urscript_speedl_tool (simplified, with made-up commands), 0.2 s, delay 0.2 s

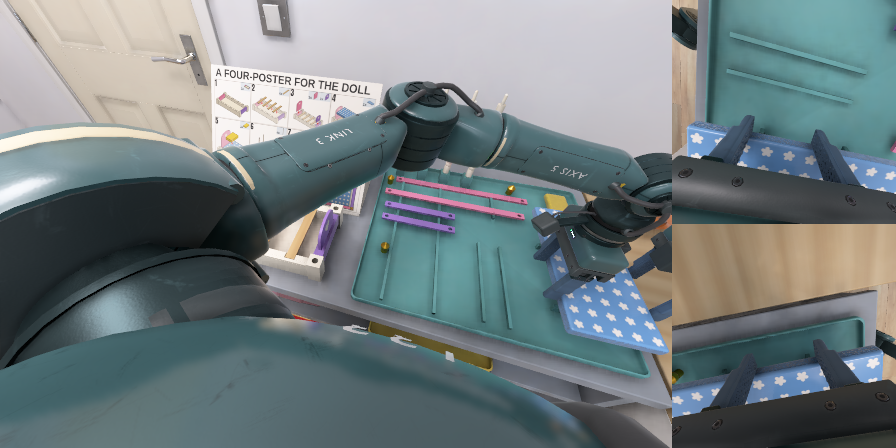R 528 420 209, 3 100 0, -27 0 -96, 70. L 384 421 247, -1 100 0, 27 0 96, 71. Base. Head 46 49. Camera 496, 0 76 66, 100 0 0

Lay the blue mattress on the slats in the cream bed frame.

right: speedl(in_tool([-0.015, 0.123, -0.095, 0.00, 0.01, -0.31]), a=5)
right: rq_move(93)
left: speedl(in_tool([0.015, -0.163, -0.093, -0.04, -0.02, -0.32]), a=5)
left: rq_move(91)
set_base([0.000, 0.000, 0.00])
set_head([0.00, 0.00])
